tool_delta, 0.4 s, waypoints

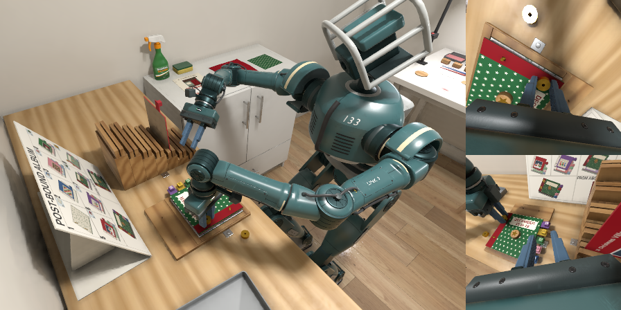R -124 605 720, -34 58 -74, -91 0 42, 28. L -56 693 502, 1 100 1, -57 1 -82, 24. Base. Camera 749, 2 67 74, 100 -2 0

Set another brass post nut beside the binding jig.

R500500500 L506502480500500524495
